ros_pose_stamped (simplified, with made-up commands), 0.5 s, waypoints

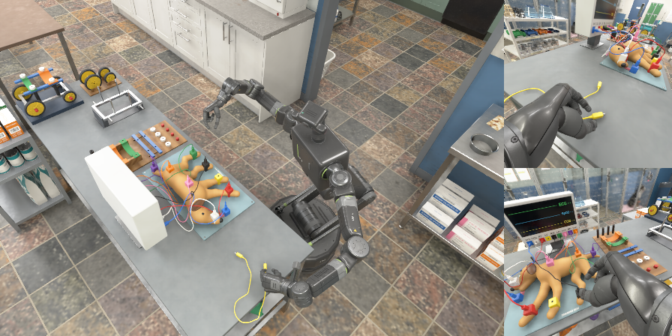R 503 -302 253, 23 63 -75, 94 -34 0, 10, tips 14 29 125, 15 64 125, 6 43 74, -10 40 66, -22 39 59. L 530 415 47, -29 -64 -71, -91 42 0, 10, tips 15 -29 125, 15 -64 125, 6 -43 75, -10 -40 66, -22 -39 60. Base. Camera 917 914 1446, -31 -57 -76, -90 43 5
right_pose: {position: {x: 0.5026, y: -0.3016, z: 0.2530}, orientation: {x: -0.765, y: -0.536, z: -0.292, w: 0.204}}
right_gripper: {position: 0.0101}
right_thumb: {thumb_x: 0.0143, thumb_y: 0.0289, thumb_z: 0.1247}
right_index: {index_x: 0.0152, index_y: 0.0644, index_z: 0.1254}
right_middle: {middle_x: 0.0063, middle_y: 0.0435, middle_z: 0.0743}
right_ring: {ring_x: -0.0096, ring_y: 0.0402, ring_z: 0.0660}
right_little: {little_x: -0.0216, little_y: 0.0386, little_z: 0.0590}
left_pose: {position: {x: 0.5295, y: 0.4148, z: 0.0466}, orientation: {x: 0.500, y: -0.778, z: 0.206, w: 0.319}}
left_gripper: {position: 0.0097}
left_thumb: {thumb_x: 0.0149, thumb_y: -0.0290, thumb_z: 0.1247}
left_index: {index_x: 0.0151, index_y: -0.0640, index_z: 0.1253}
left_middle: {middle_x: 0.0063, middle_y: -0.0435, middle_z: 0.0746}
left_ring: {ring_x: -0.0098, ring_y: -0.0404, ring_z: 0.0661}
left_little: {little_x: -0.0216, little_y: -0.0393, little_z: 0.0598}
base: {forward: 0.0000, left: 0.0000, turn_left: 0.000}

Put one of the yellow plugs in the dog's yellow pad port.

right_pose: {position: {x: 0.5029, y: -0.3014, z: 0.2529}, orientation: {x: -0.765, y: -0.536, z: -0.292, w: 0.206}}
right_gripper: {position: 0.0095}
right_thumb: {thumb_x: 0.0145, thumb_y: 0.0289, thumb_z: 0.1247}
right_index: {index_x: 0.0151, index_y: 0.0639, index_z: 0.1253}
right_middle: {middle_x: 0.0062, middle_y: 0.0436, middle_z: 0.0745}
right_ring: {ring_x: -0.0096, ring_y: 0.0401, ring_z: 0.0660}
right_little: {little_x: -0.0211, little_y: 0.0384, little_z: 0.0587}
left_pose: {position: {x: 0.5314, y: 0.3863, z: 0.0164}, orientation: {x: 0.494, y: -0.782, z: 0.199, w: 0.324}}
left_gripper: {position: 0.0100}
left_thumb: {thumb_x: 0.0151, thumb_y: -0.0290, thumb_z: 0.1247}
left_index: {index_x: 0.0146, index_y: -0.0646, index_z: 0.1253}
left_middle: {middle_x: 0.0062, middle_y: -0.0433, middle_z: 0.0745}
left_ring: {ring_x: -0.0098, ring_y: -0.0404, ring_z: 0.0667}
left_little: {little_x: -0.0215, little_y: -0.0393, little_z: 0.0599}
base: {forward: 0.0000, left: 0.0001, turn_left: 0.000}
